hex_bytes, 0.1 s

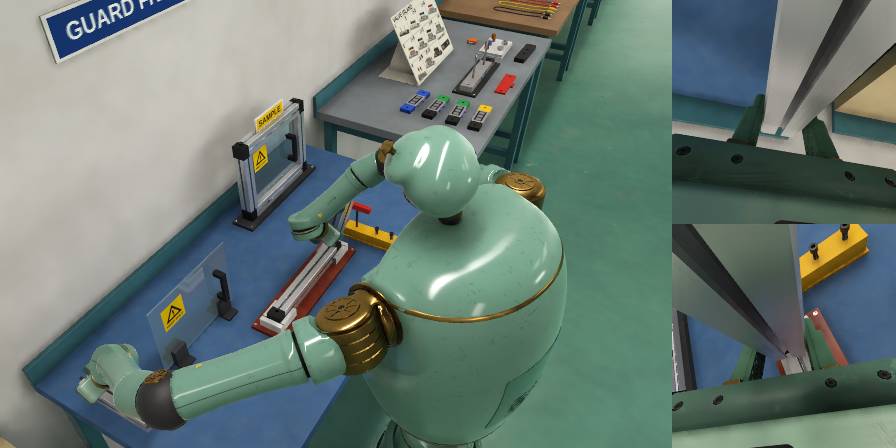R -13 1087 1219, 36 67 65, 72 25 -65, 40. L -559 1119 721, -51 82 27, -49 -1 -87, 40. Base. Camera 1201, 0 66 75, 100 1 0

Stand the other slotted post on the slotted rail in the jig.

80F7DE8088058066DFBBA7FF80080080480B7FDBAA800800800
